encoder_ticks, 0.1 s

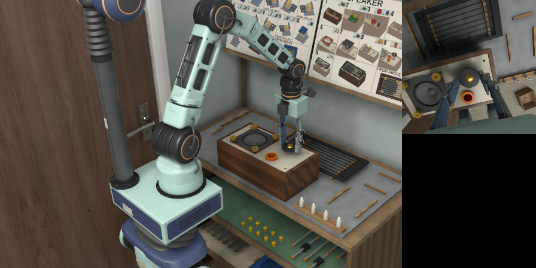R joints -7 26 -14 111 9 44 -12, 480 -36 157, 0 0 -100, 0 -100 0, 55. Torso joints 379. Base. Camera -675 -999 1090, 54 67 -51, 75 -65 -7
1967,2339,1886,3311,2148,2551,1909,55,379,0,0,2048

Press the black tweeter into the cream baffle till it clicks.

1971,2355,1891,3317,2153,2530,1904,46,379,0,0,2048
